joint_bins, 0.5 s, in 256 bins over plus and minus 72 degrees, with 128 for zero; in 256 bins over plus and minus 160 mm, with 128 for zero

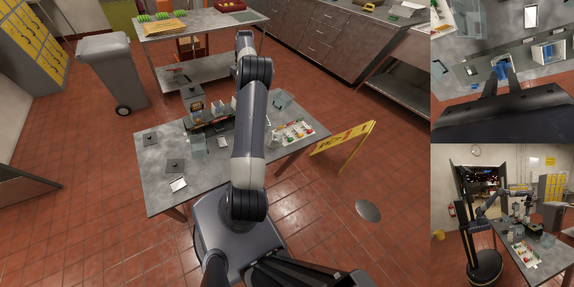R joints 27 57 34 -3 95 -28, 591 -280 259, -12 0 -99, -2 100 1, 24. Torso joints 558. Base. Head -24 56. Camera 7 124 751, 51 -22 -83, -40 -92 0

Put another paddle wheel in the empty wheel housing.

127 130 129 127 126 128 43 128 128 128 128 128 128
